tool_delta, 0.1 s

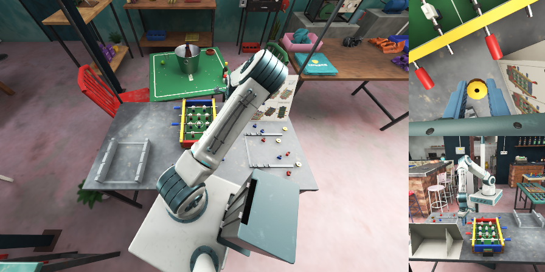R 144 675 625, 0 100 0, 32 0 95, 27. Base. Head -67 56. Camera 812, 0 83 56, 100 0 0

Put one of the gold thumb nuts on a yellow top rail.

R565514500499500461489 B500500500 E500500
